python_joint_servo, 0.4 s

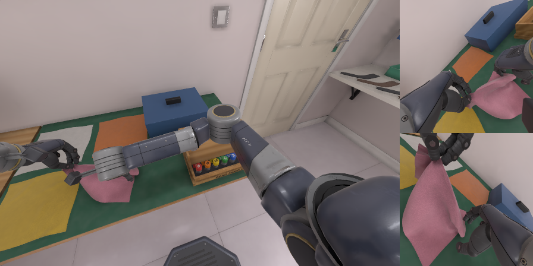R joints -9 82 -92 83 46 -84 87, 456 147 56, 0 0 -100, 99 14 0, 54, tips 15 12 124, 24 81 125, 6 81 126, -10 40 66, -21 39 60. L joints 72 70 -62 112 68 -87 17, 461 290 158, 0 -1 -100, -98 22 0, 0, tips 17 -47 121, 24 -62 124, 6 -58 124, -10 -43 56, -22 -42 51. Torso joints 454. Base. Camera 110 -23 556, 66 -21 -72, -31 -95 0
right.servo_j([-0.153, 1.437, -1.603, 1.457, 0.796, -1.472, 1.521])
right.gripper.move(0.054)
right.move_thumb(0.015, 0.012, 0.124)
right.move_index(0.024, 0.081, 0.125)
right.move_middle(0.006, 0.081, 0.126)
right.move_ring(-0.010, 0.040, 0.066)
right.move_little(-0.021, 0.039, 0.060)
left.servo_j([1.256, 1.226, -1.090, 1.960, 1.192, -1.515, 0.296])
left.gripper.move(0.000)
left.move_thumb(0.017, -0.047, 0.121)
left.move_index(0.024, -0.062, 0.124)
left.move_middle(0.006, -0.058, 0.124)
left.move_ring(-0.010, -0.043, 0.056)
left.move_little(-0.022, -0.042, 0.051)
torso.move(0.454)
base.move(0.000, 0.000, 0.000)

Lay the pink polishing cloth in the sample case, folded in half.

right.servo_j([-0.159, 1.395, -1.637, 1.438, 0.755, -1.435, 1.543])
left.servo_j([1.257, 1.225, -1.091, 1.961, 1.191, -1.514, 0.296])
left.gripper.move(0.001)
left.move_thumb(0.016, -0.048, 0.121)
left.move_index(0.023, -0.062, 0.125)
left.move_middle(0.006, -0.057, 0.123)
